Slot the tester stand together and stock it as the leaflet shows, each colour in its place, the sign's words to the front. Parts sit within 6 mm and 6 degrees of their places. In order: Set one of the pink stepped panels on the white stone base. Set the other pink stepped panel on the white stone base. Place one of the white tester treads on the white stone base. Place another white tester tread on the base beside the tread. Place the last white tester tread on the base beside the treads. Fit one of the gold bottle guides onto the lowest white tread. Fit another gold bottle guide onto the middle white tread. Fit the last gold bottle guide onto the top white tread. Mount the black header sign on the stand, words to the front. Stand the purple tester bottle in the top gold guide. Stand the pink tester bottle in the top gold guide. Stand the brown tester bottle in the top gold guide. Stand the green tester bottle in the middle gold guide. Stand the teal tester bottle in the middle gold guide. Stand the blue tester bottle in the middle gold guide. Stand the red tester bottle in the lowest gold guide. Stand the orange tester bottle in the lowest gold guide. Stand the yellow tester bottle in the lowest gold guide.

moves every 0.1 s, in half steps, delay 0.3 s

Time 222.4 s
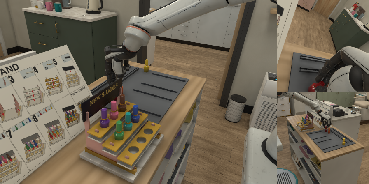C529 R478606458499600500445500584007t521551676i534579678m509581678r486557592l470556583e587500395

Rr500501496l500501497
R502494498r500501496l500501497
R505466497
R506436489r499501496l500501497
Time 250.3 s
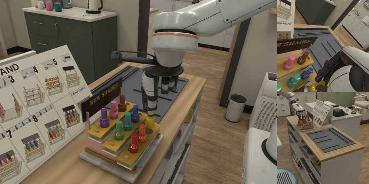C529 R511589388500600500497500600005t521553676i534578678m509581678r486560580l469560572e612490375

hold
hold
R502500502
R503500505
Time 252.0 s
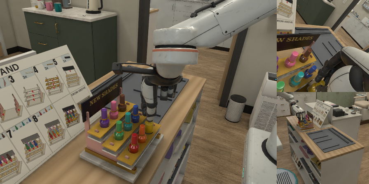C529 R511594388499600502497498600005t521553676i534578678m508581677r486561579l469560572e610491374

R502510500
hold
hold
hold
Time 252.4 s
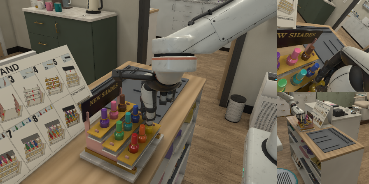C529 R511598388499600502497498600005t521553676i534578678m508581677r486561579l469560572e608491374

Rt501507498i499496499m500496498
Rt500503499i500499499m500499499
Rt500499500i500501500m500501500
Rt500499500m500501500
Rt500498500i500502500m500502500
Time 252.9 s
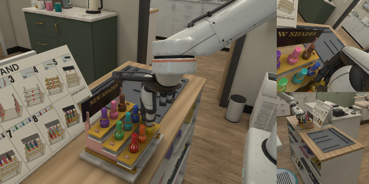C529 R511598388499600502497498600005t521553676i534578678m508581677r486561579l469560572e608491374

Rt500498500i500503500m500502500
Rt500498500m500502500
hold
R502494502i499503500r500497504l500499502
R504470501i499502500m501499500r500497509l501497508
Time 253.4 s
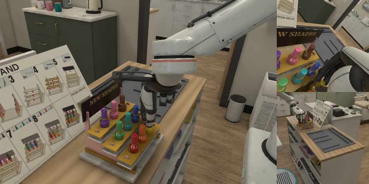C529 R511598388499600502497498600010t521550677i535581678m508584677r486561579l469560572e608491374

R509444498r500498507l501498506
R530430486r500499504l501498508
R552428476t500497500i500503500m500503500r500500503l501499506
R562430470t500491500i500508500m500509500l501498504
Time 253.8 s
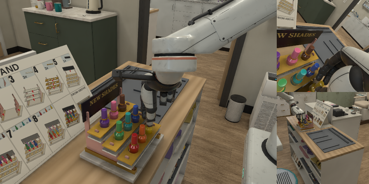C529 R511596388499600502497498600014t521549677i534584678m508585678r486558583l469558574e610491374

R562432470t500489500i500510500m500511500r500500503l500500502
R552442476t500492500r500500503l500500502
R539456482r500500503
R521476490r500500503
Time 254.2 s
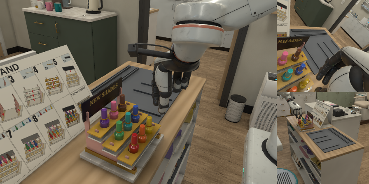C529 R520580383498600502497498600019t521546677i534587678m509587677r486557589l470556583e622489376

hold
hold
hold
hold
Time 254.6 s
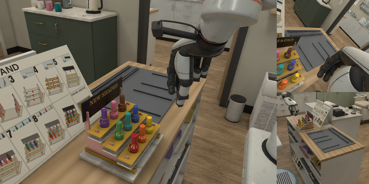C529 R529570379498600503497497600035t521539676i534594678m509595678r486557593l469556585e631489379

hold
hold
hold
hold
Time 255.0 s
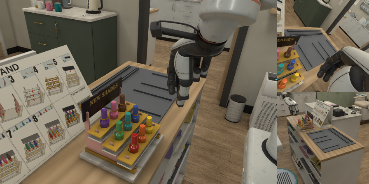C529 R529571379499600502497498600035t521538677i534594678m509595678r486557593l469556585e630489379

hold
hold
hold
hold
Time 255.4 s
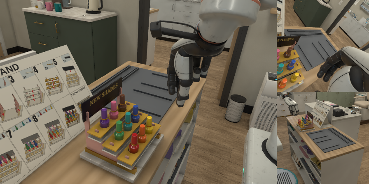C529 R529571379499600502497498600035t521538677i534594678m509595678r486557593l469556585e630489379

hold
hold
hold
hold
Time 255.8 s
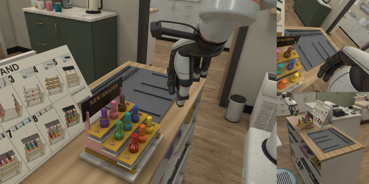C529 R529571379499600502497498600035t521538677i534594678m509595678r486557593l469556585e630489379

done
